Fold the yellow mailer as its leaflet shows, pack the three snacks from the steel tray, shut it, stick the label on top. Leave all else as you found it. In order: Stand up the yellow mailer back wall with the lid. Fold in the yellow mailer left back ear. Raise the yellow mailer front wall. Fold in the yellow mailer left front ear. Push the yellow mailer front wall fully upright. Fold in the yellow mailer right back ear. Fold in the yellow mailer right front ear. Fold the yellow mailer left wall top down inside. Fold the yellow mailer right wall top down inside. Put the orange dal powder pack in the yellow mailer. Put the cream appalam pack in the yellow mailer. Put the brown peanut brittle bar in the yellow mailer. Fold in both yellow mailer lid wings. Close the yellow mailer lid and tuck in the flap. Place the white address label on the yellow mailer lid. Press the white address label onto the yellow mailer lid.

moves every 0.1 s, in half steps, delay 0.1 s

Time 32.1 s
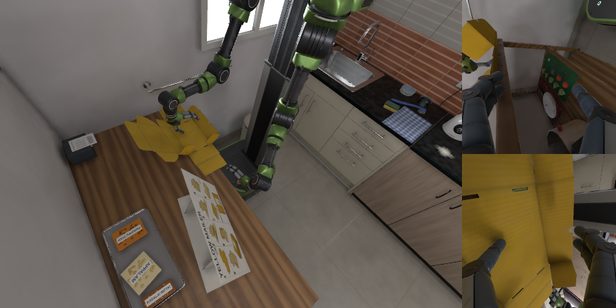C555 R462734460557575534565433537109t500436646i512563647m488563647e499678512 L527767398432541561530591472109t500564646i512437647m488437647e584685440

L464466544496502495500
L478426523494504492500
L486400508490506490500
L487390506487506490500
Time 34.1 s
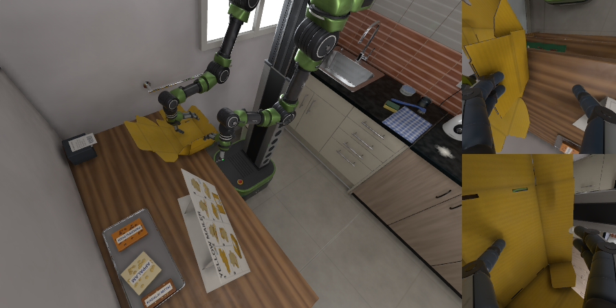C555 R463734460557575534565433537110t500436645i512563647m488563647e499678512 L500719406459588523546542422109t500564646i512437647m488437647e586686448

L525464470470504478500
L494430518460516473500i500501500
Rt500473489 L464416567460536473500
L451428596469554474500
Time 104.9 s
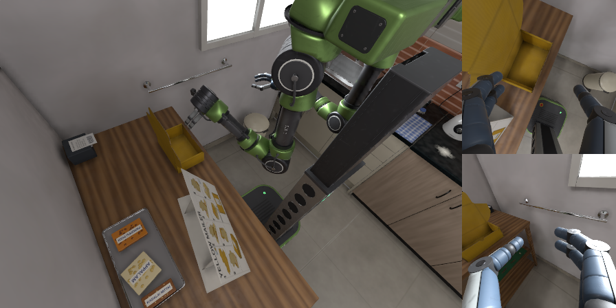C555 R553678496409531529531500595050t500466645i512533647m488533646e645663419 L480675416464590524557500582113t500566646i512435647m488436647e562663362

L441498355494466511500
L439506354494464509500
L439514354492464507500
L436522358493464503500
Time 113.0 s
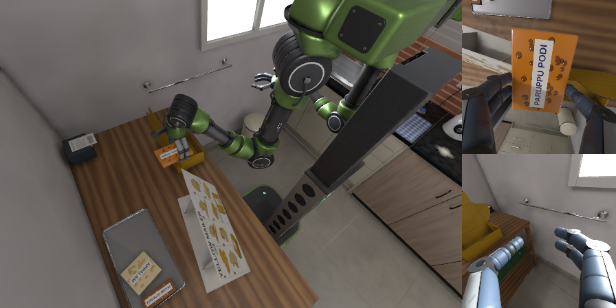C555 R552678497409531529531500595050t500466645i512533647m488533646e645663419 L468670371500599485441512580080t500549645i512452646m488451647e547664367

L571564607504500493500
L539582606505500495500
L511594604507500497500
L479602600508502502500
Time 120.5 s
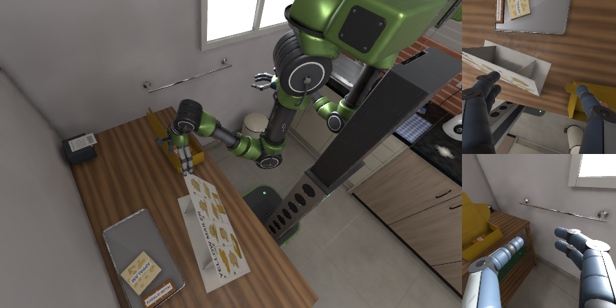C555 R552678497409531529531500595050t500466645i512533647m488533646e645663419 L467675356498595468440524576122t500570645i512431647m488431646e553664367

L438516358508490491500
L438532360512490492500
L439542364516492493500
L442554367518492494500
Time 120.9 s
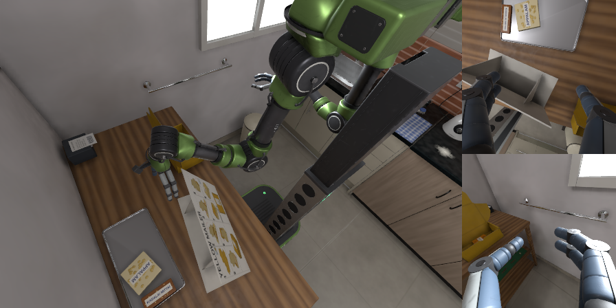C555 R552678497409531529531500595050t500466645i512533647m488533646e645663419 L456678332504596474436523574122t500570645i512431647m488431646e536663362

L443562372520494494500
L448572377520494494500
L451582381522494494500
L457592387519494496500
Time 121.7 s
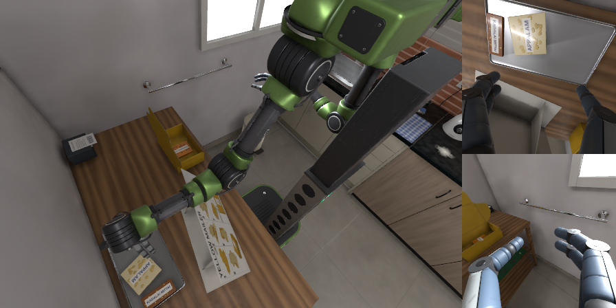C555 R552678496409531529531500595050t500466645i512533647m488533646e645663419 L440707293511599498432510572122t500570645i512431647m488431646e513652338

L494628431503488515500
L502600453497490514500
hold
L502518492
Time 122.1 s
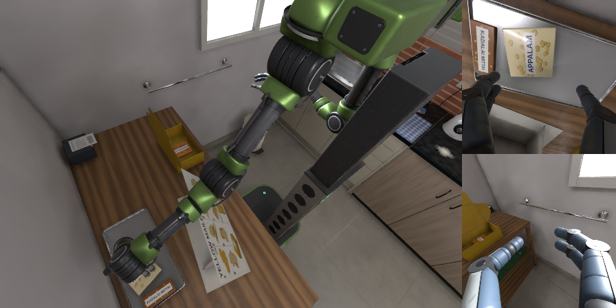C555 R552678496409531529531500595050t500466645i512533647m488533646e645663419 L438726282506600501427503568122t500570645i512431647m488431646e508644327

hold
hold
L502520488497498505500
L503540476494494509500
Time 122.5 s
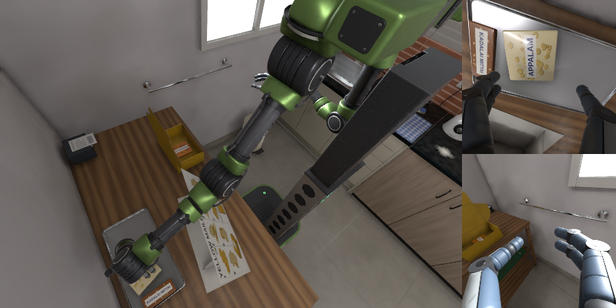C555 R552678497409531529531500595050t500466645i512533647m488533646e645663419 L438727281504600500426503568122t500570645i512431647m488431646e507644326

L506560471491490512500
L507564475491490512500
L510558484491492512500
L508546490492494510500
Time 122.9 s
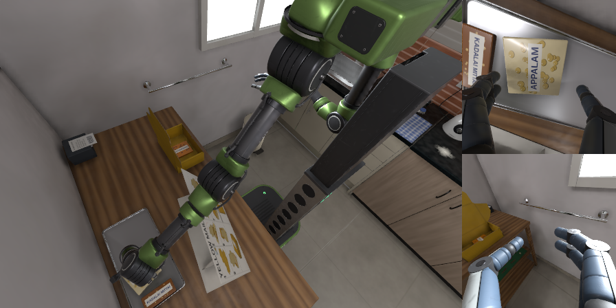C555 R552678496409531529531500595050t500466645i512533647m488533646e645663419 L438737277498600496423501564122t500570645i512431647m488431646e507641323

L508538493492494509500
L508532493494494507500
L507522497
L505510497
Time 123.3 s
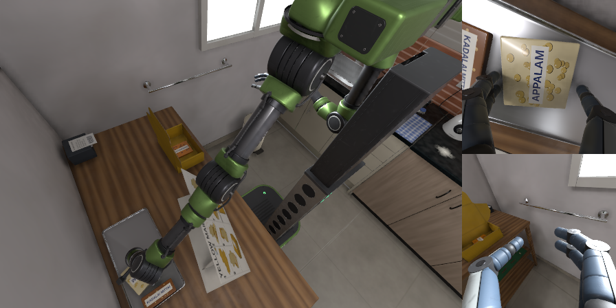C555 R552678496409531529531500595050t500466645i512533647m488533646e645663419 L439744275494599492421500561122t500570645i512431647m488431646e506639321

hold
hold
Lm500501501
Lt500495500i500504500m500506501
hold
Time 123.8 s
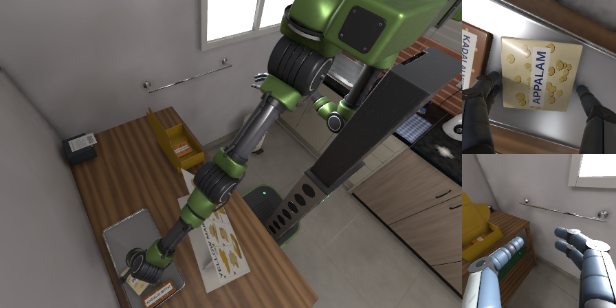C555 R552678497409531529531500595050t500466645i512533647m488533646e645663419 L439745275494599491420501561123t500570645i512431647m488430646e504637319

Lt500495500i500504499
Lt500494500i500504500m500507501
Lt500494500i500504500m500507501
L502500502t500494500i500505500m500508501
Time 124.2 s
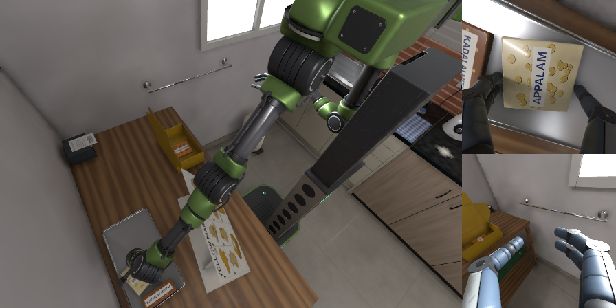C555 R552678496409531529531500595050t500466645i512533647m488533646e645663419 L439745275494599491420501560115t500565645i512436647m488431646e504637319

Lt500494500i500505500m500508501
Lt500499500i500499500m500509501
hold
Lt500500501i500500501m500509502
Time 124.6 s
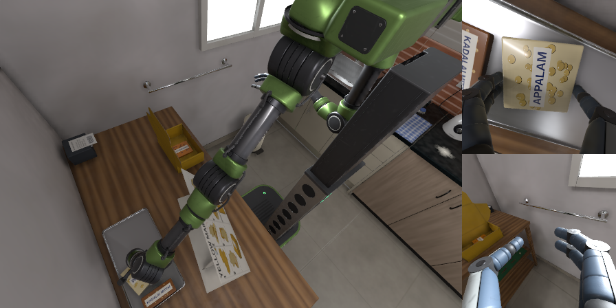C555 R552678496409531529531500595050t500466645i512533647m488533646e645663419 L439745275494599491420501561109t500562645i512437646m488434645e504637319

Lm500509502
Lm500509502
Li500501500
Li500500499m500509501
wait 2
Lt500495501i500504501m500506502
Lt500490501i500507502m500509502
L503498505t500486502i500510503m500513503
L501482504505502497500i500509502
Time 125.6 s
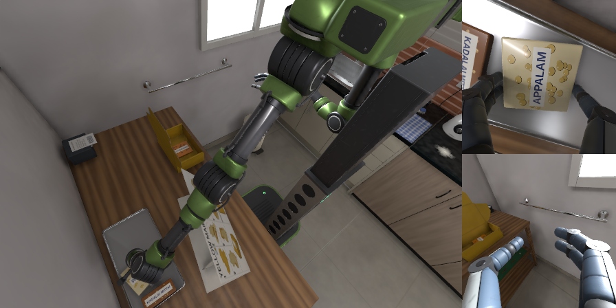C555 R552678496409531529531500595050t500466645i512533647m488533646e645663419 L439745275494599491421501561106t500561646i512437646m488437645e504637319

L501458506508504491500t500488501i500511501m500515502
L498414512514506484500m500514502
L501378523517508479500i500510501m500513502
L506356538515508477500
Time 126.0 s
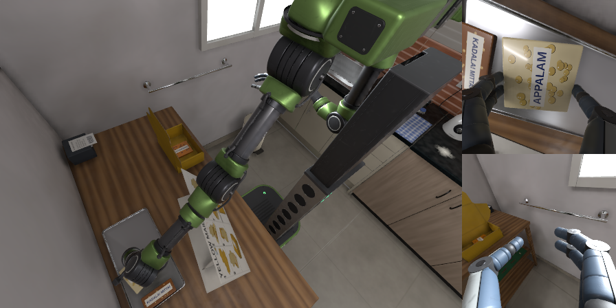C555 R552678496409531529531500595050t500466645i512533647m488533646e645663419 L439737276499600496422502563105t500561645i512439647m488439646e506640322

L513354556510506480500
L519362574503502484500
L524370589498500489500
L530380600493500494500
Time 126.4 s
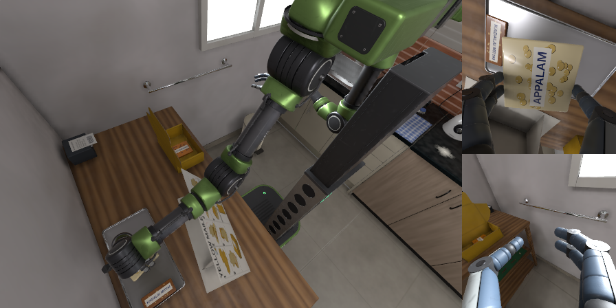C555 R552678496409531529531500595050t500466645i512533647m488533646e645663419 L441713285510600501425507565105t500561645i512439647m488439646e511648330

L533386607492500498500
L538392612490498500500
L539398617490498500500
L542404621489498502500
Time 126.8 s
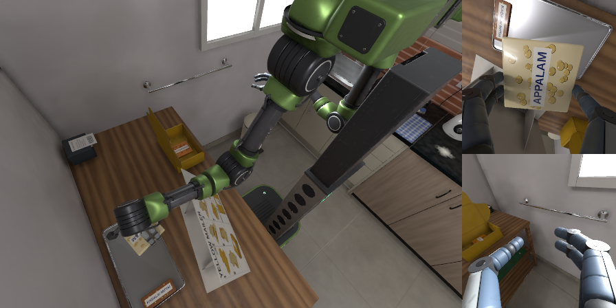C555 R552678496409531529531500595050t500466645i512533647m488533646e645663419 L446694303510599495424511564105t500561645i512439647m488439646e519656343

L545412624489500504500
L548420629489500506500
L552426630487500505500
L557436635489500504500
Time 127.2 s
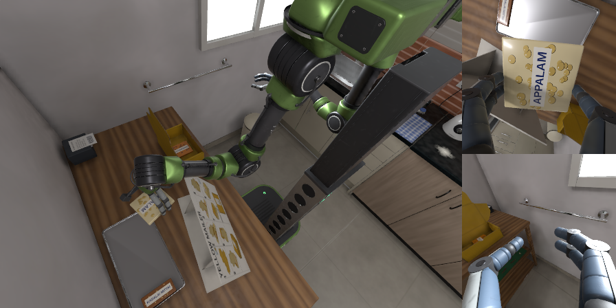C555 R552678496410531529531500595050t500466645i512533647m488533646e645663419 L453679324508599488424514563105t500561645i512439647m488439646e528661355

L559444637489502504500
L564458640491504502500
L566470641492506500500
L569486639495508497500
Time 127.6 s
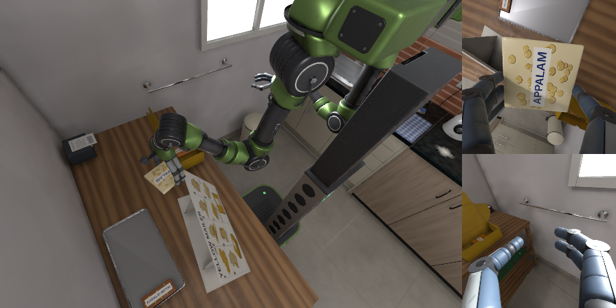C555 R552678497410531529531500595050t500466645i512533647m488533646e645663419 L462670347505598480424517563105t500561645i512439647m488439646e539663364

L571500640497512493500
L569516637500514492500
L568532635502514492500
L558550631505516495500
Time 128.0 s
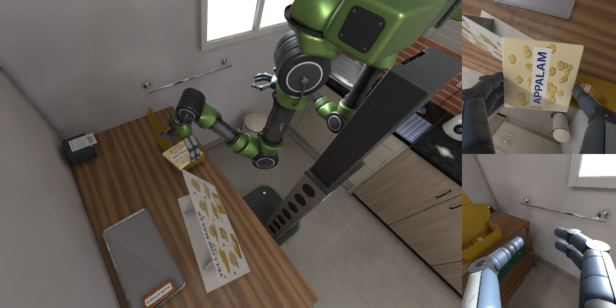C555 R552678497409531529531500595050t500466645i512533647m488533646e645663419 L474671371507597477429521567105t500561645i512439647m488439646e550664367

L546566628507516495500
L523584623511516498500
L502594617512514502500
L475602607515512507500
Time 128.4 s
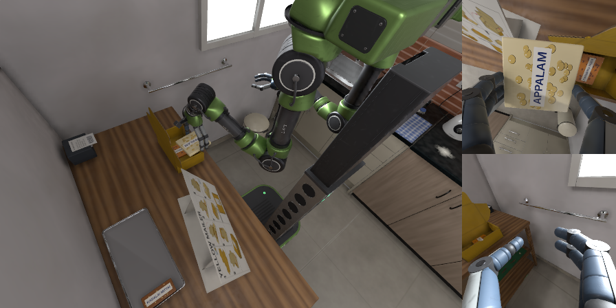C555 R553678497409531529531500595050t500466645i512533647m488533646e645663419 L480682393507598480436520574105t500561645i512439647m488439646e559664364

L457606599514510511500t500486502i500508501m500511501
L440608592514508513500
L431604584514506513500
L437586566512506513500
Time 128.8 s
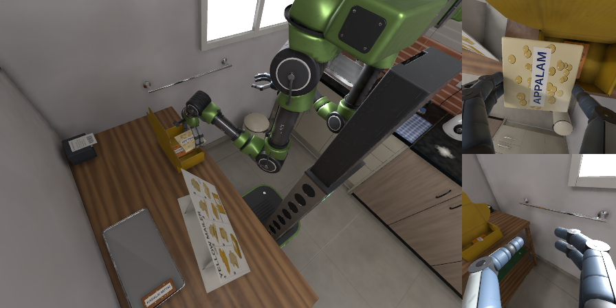C555 R552678497409531529531500595050t500466645i512533647m488533646e645663419 L472700409501599486439512579105t500560645i512438646m488438646e557664363

L446568550510504512500
L457554538508502510500
L460550534506502509500
L462548535506502509500
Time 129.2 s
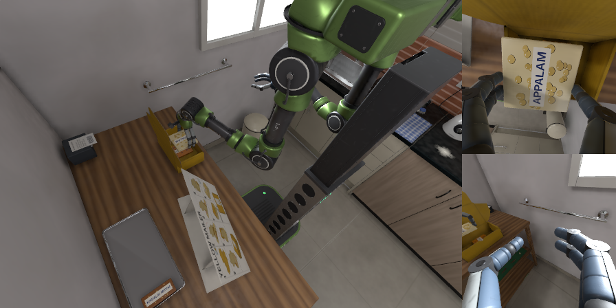C555 R552678497409531529531500595050t500466645i512533647m488533646e645663419 L463712418495599491440505580105t500560645i512438646m488438646e551664366

L462544533506502509500
L475530523
L485514511
hold
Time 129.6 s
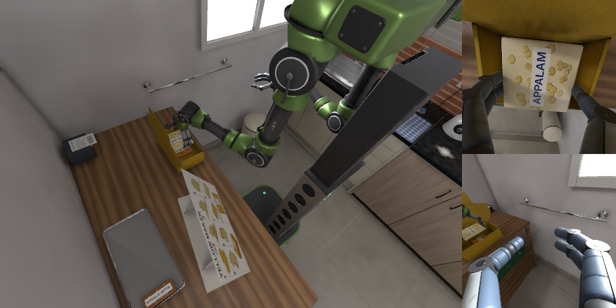C555 R552678497409531529531500595050t500466645i512533647m488533646e645663419 L457719424491599493441500581105t500560645i512438646m488438646e547664369

hold
hold
hold
L502498498
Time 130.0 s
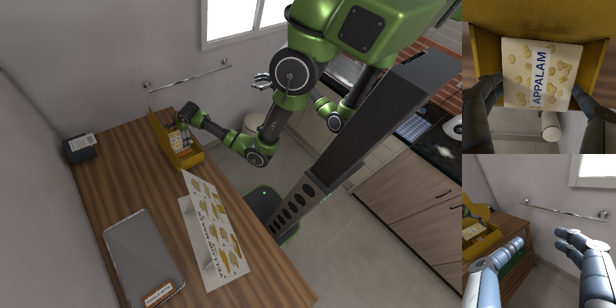C555 R552678497409531529531500595050t500466645i512533647m488533646e645663419 L457720424491599494441500581105t500560645i512438646m488438646e546664369

L502516498
L502546498
L504576499
L504590499
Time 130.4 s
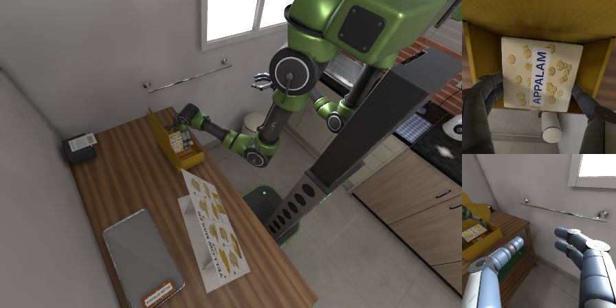C555 R552678497409531529531500595050t500466645i512533647m488533646e645663419 L457724424491599494441500581105t500560645i512438646m488438646e546664369

L504582499
L502562498
L500540498
L500530498
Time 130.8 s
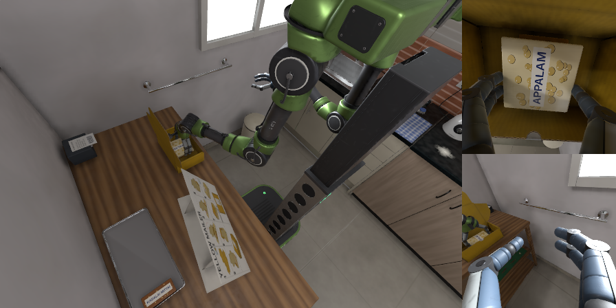C555 R552678497409531529531500595050t500466645i512533647m488533646e645663419 L457738424491599494441500581105t500560645i512438646m488438646e545664370

L500520498
L500512498
hold
hold
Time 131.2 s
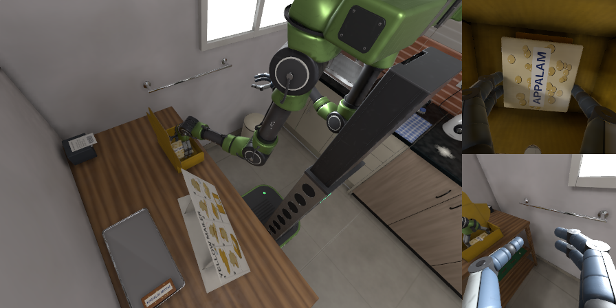C555 R552678497409531529531500595050t500466645i512533647m488533646e645663419 L457741424491599494441500581105t500560645i512438646m488438646e544664370

hold
Lt500493501i500505501m500506501
L502498500t500499500i500500501m500500501
Lt500502500i500498500m500498500
Lt500503500i500497500m500498500
Lt500504500i500497500m500497500
Lt500507500i500494500m500495500
Li500497500
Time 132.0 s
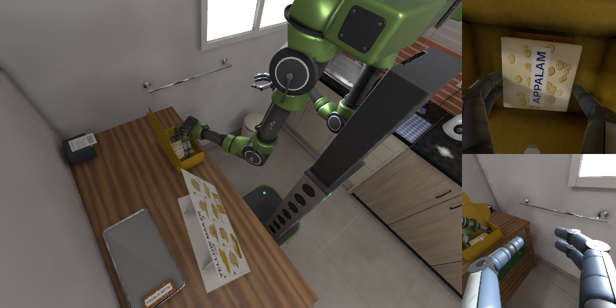C555 R552678497409531529531500595050t500466645i512533647m488533646e645663419 L457741424491599494441500581113t500564645i512434646m488434646e544664370

Lm500498501
Lm500500501
Li500501500m500501501
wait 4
L502488498
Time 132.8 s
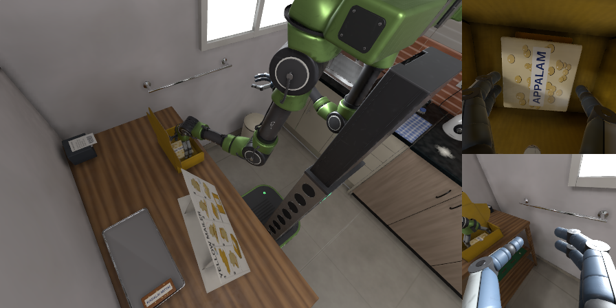C555 R552678497409531529531500595050t500466645i512533647m488533646e645663419 L457741424491599494441500581120t500569645i512432646m488431647e544664370

L502470498
L502438498
L500402498
L507378487493508503500
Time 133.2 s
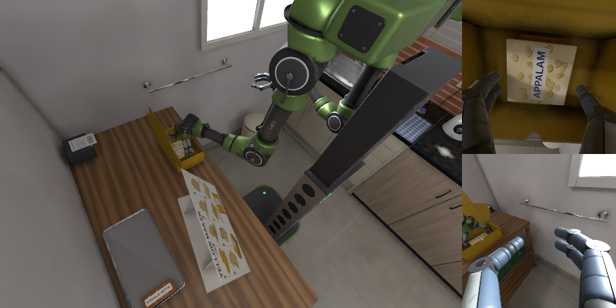C555 R552678497409531529531500595050t500466645i512533647m488533646e645663419 L457735424491599494441500581120t500569645i512432646m488432647e545664370

L520374463485524505500
L526400454480530506500
L520440465487524505500
hold
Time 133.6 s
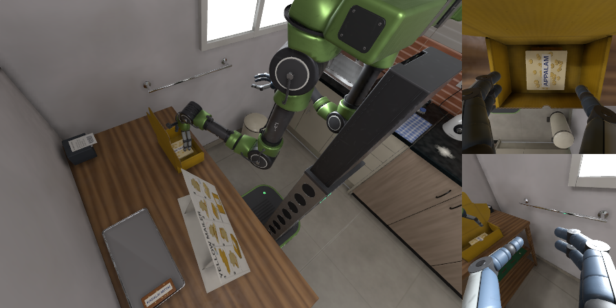C555 R552678497409531529531500595050t500466645i512533647m488533646e645663419 L459716418486598488451504587120t500569645i512432646m488432647e550664367

hold
hold
hold
hold
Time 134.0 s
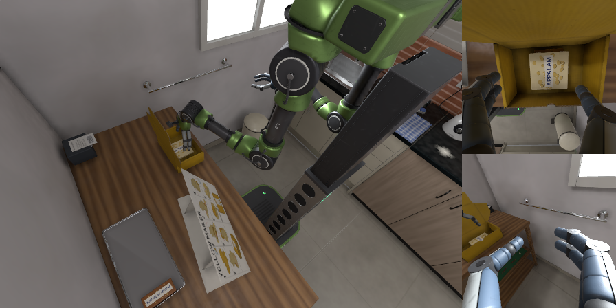C555 R552678497409531529531500595050t500466645i512533647m488533646e645663419 L460714418486598487454505589120t500569645i512432646m488432647e551664366

L517458469487520505500t500491500i500509500m500508500
L530420437476540509500t500487500i500513500m500512500
L535390411464558515500t500488500i500512500m500511500
L531386400462562516500t500488500i500512500m500511500
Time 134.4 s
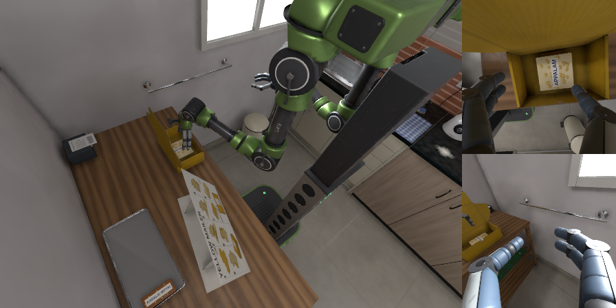C555 R552678497409531529531500595050t500466645i512533647m488533646e645663419 L462707412480596481466511593102t500560645i512442647m488440647e553664365

L519388392460564516500t500488500i500512500m500511500
L508396385458564516500t500488500i500512500m500511500
L491406379456564515500t500489500i500511500m500511500
L475416374454564517500t500495500i500505500m500505500
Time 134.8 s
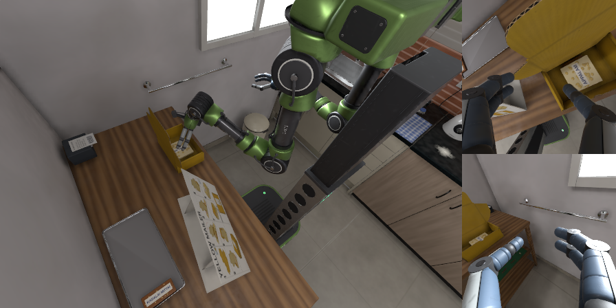C555 R553678497409531529531500595050t500466645i512533647m488533646e645663419 L465688393461587471500531595075t500546645i512455646m488452647e561663362

L458430370454562517500t500496500i500504500m500505500
L444446368454560515500m500501500
L432464365454556513500t500494500i500504500m500504500
L424478365455552511500t500498500i500501500m500501500
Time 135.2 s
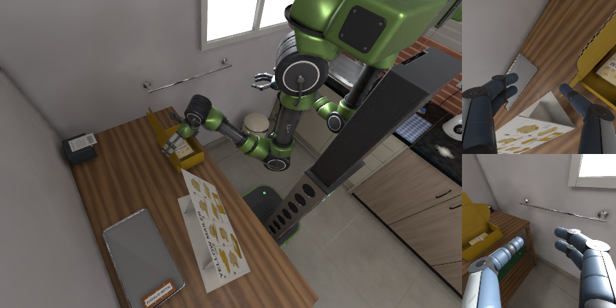C555 R552678497409531529531500595050t500466645i512533647m488533646e645663419 L457676372442575468528556578066t500541645i512459646m488457647e562663365

L423494363457552509500t500501500m500502500
L423504361458552505500t500502500
L432516357459554500500
L443524353458556495500
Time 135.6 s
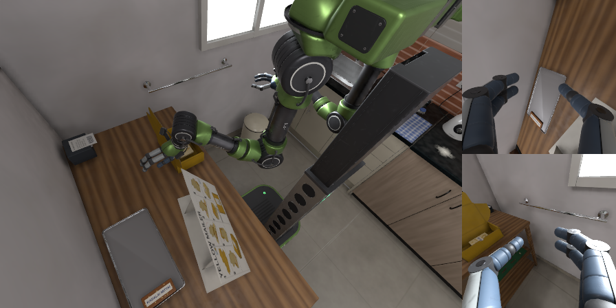C555 R552678497409531529531500595050t500466645i512533647m488533646e645663419 L444675349428564472546573550063t500541645i512461646m488459647e554664367

L456534350460558487500
L467540348461558482500
L477544346465558474500
L486548346468556469500
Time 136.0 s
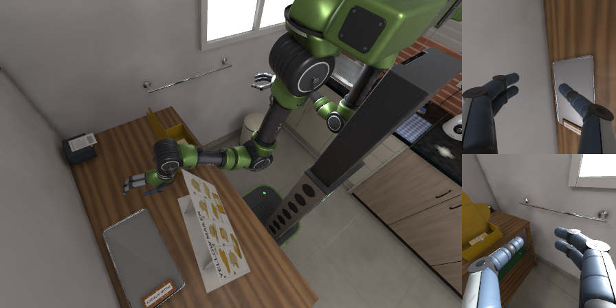C555 R552678497409531529531500595050t500466645i512533647m488533646e645663419 L436681325425564483562577514063t500541645i512461646m488459647e542664364

L495552348471556461500
L503556351474554458500
L512562355477552452500
L520570359480550451500
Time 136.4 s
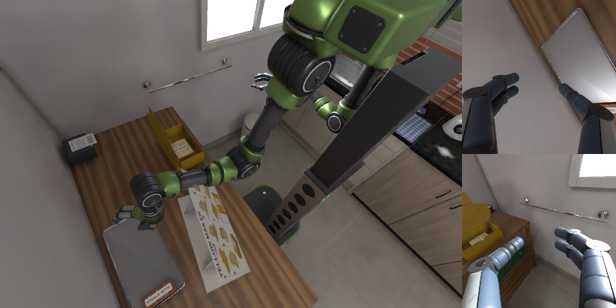C555 R552678496409531529531500595050t500466645i512533647m488533646e645663419 L435690300437577496576561479063t500541645i512460646m488459647e528660353

L526578367480546449500
L531586374480544449500
L537596385481542453500
L542606397480540457500
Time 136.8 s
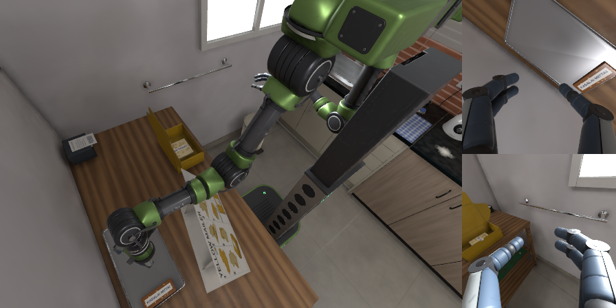C555 R552678496409531529531500595050t500466645i512533647m488533646e645663419 L439704277461592501581534452063t500541645i512460646m488459647e515653340

L549616412481540463500
L550616427480536471500
L539584453485526483500
hold
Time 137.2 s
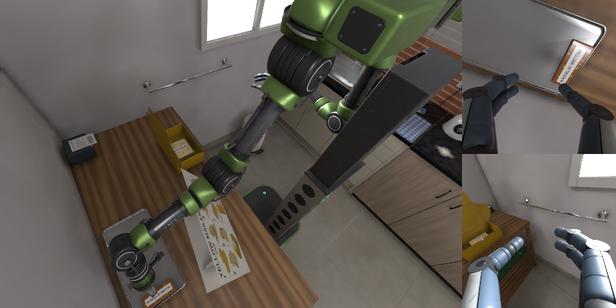C555 R552678496409531529531500595050t500466645i512533647m488533646e645663419 L447724263481598498572513432063t500541645i512460646m488459647e509647331

hold
hold
hold
L512512492499506496500
